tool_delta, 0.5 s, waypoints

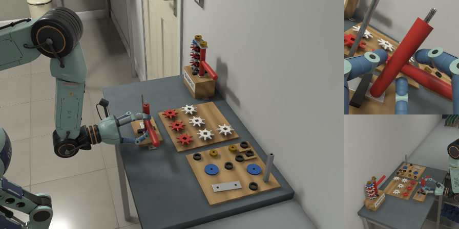R -85 695 868, 95 -4 32, 32 -4 -95, 40, tips 0 -28 147, 24 14 146, -24 14 147. Base. Camera 771, 0 61 79, 100 0 0

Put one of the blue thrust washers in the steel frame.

R541496465500500500501t500500500i500500500m500501500 B500500500
